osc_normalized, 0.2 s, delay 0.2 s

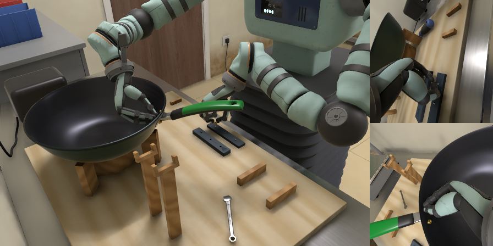R 507 -33 1018, -42 78 -46, 82 10 -57, 0, tips 13 35 104, 18 41 105, 3 40 105. L 301 -47 887, 15 19 -97, -77 63 0, 0, tips 15 -29 90, 16 -46 91, 6 -37 56. Base. Camera 831 484 1397, -52 -65 -56, -75 66 -7

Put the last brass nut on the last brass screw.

[0.000, 0.000, 0.000, 0.000, 0.000, 0.000, 1.00, 0.000, 0.000, 0.000, 0.000, 0.000, 0.000, 0.000, 0.000, 0.000, -0.036, -0.026, 0.011, -0.092, 0.165, 0.069, 1.00, 0.000, 0.000, 0.000, 0.000, 0.000, 0.000, 0.000, 0.000, 0.000, 0.000, 0.000, 0.000]
